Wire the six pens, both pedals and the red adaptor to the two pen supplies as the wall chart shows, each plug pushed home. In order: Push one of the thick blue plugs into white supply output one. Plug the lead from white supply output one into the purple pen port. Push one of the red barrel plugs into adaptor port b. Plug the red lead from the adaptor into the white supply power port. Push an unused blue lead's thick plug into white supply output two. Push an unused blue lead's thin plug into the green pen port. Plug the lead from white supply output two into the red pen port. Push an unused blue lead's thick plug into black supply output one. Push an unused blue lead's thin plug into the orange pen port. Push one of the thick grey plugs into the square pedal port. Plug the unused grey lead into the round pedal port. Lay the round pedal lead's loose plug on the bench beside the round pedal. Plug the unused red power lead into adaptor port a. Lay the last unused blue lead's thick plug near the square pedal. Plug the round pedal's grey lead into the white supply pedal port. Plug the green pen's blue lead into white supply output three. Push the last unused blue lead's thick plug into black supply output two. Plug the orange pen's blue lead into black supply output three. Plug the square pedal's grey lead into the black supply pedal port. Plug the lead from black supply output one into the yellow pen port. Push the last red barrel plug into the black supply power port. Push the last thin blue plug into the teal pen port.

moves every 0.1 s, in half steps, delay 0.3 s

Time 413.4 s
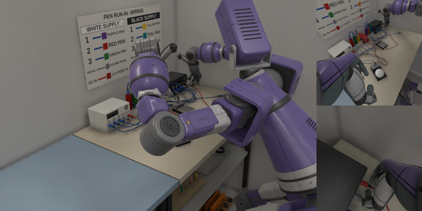C524 R542659678469592477558538572012t517528607i517566608m507543574r490540566e601597623 L504603499542590491532475409015t517474607i517432608m506456574r490460566e497597420

R526424461508480499500
R502412445512472499500
R474408437514466498500
R450406431516460498500
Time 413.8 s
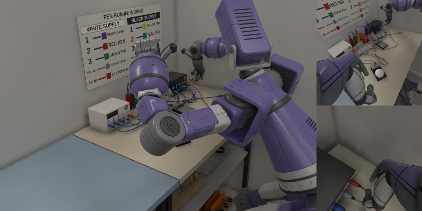C524 R548647674471593478552535578011t517528607i517566608m507543574r490540566e612592624 L504603499543590491532475409015t517474607i517432608m506456574r490460566e497597420

R440410431516458500500
R438412433517456504500
R438412431519454506500e487478493
R438412431519452506500e483488496
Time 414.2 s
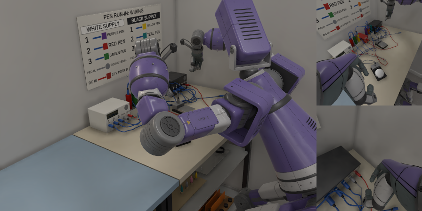C524 R540628660477596482530524592011t517528607i517566608m507543574r490540566e615584622 L504603499543590491532475409015t517474607i517432608m506456574r490460566e497597420

R438414433519452508500e479490496
R438414435517450510500e479492496
R440414435516450512500e479484492
R438414433516450514500e475486493
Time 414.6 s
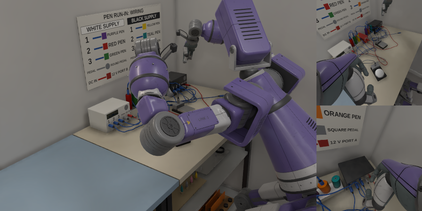C524 R527610646478597488496511599011t517528607i517566608m507543574r490540566e612581621 L504603499542590491532475409015t517474607i517432608m506456574r490460566e497596420

R438412433516450516500e471490493
R438414435512452517500
R440416437510454517500
R438412435510454519500
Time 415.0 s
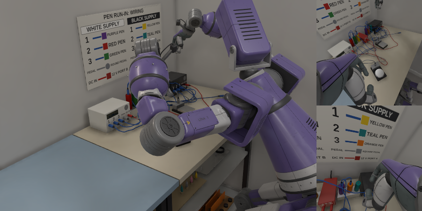C524 R514592632472596490461498592011t517528607i517566608m507543574r490540566e606578619 L504603499542590491532475409015t517474607i517432608m506456574r490460566e497597420

R438414435508458519500
R438414435506460517500
R440414435504462518500
R443420440504468516500
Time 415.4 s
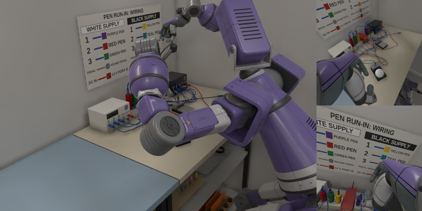C524 R501574619465593487434486574011t517528607i517566608m507543574r490540566e598573616 L504603499542590491532475409015t517474607i517432608m506456574r490460566e497597420

R450428448502474514500
R457442457501484508500
R466454466500492504500
R479472476
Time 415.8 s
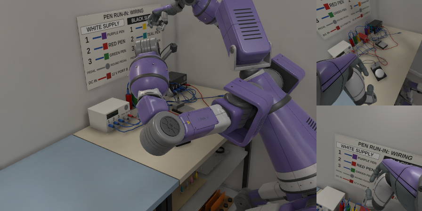C524 R489557606459589480421476556011t517528607i517566608m507543574r490540566e587567609 L504603499542590491532475409015t517474607i517432608m506456574r490460566e497597420

hold
R500496500
hold
hold
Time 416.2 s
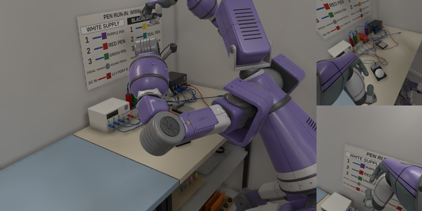C524 R484550601459589479419475553011t517528607i517566608m507543574r490540566e581563603 L504603499542590491532475409015t517474607i517432608m506456574r490460566e497597420

hold
B499500495
B497500483
B494500468
R502500500 B491500454
